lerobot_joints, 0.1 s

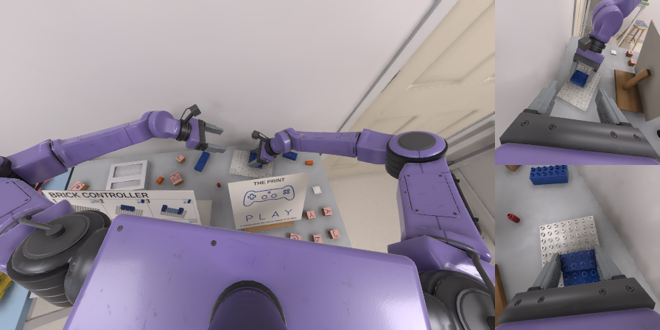R joints 81 21 60 84 105 30 -51, 482 40 36, 2 58 -82, 100 -2 0, 62. L joints 61 77 98 121 104 38 -61, 456 159 192, 26 -75 -61, -95 -32 0, 72. Torso joints 793. Base. Head 8 64. Camera 111 9 728, 43 6 -90, 14 -99 0
{"right_j1.pos": 81.5, "right_j2.pos": 20.9, "right_j3.pos": 60.2, "right_j4.pos": 84.4, "right_j5.pos": 104.8, "right_j6.pos": 30.1, "right_j7.pos": -51.3, "right_grip.pos": 66, "left_j1.pos": 61.0, "left_j2.pos": 77.2, "left_j3.pos": 98.3, "left_j4.pos": 120.6, "left_j5.pos": 103.5, "left_j6.pos": 38.5, "left_j7.pos": -61.3, "left_grip.pos": 77, "t1.pos": 793.2, "forward.pos": 0.0, "left.pos": 0.0, "turn_left.pos": 0.0, "pan.pos": 8.1, "tilt.pos": 64.1}

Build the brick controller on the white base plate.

{"right_j1.pos": 81.2, "right_j2.pos": 20.8, "right_j3.pos": 60.1, "right_j4.pos": 84.2, "right_j5.pos": 104.7, "right_j6.pos": 29.9, "right_j7.pos": -51.2, "right_grip.pos": 56, "left_j1.pos": 61.0, "left_j2.pos": 77.1, "left_j3.pos": 98.3, "left_j4.pos": 120.6, "left_j5.pos": 103.5, "left_j6.pos": 38.5, "left_j7.pos": -61.3, "left_grip.pos": 77, "t1.pos": 793.2, "forward.pos": 0.0, "left.pos": 0.0, "turn_left.pos": 0.0, "pan.pos": 8.1, "tilt.pos": 64.0}
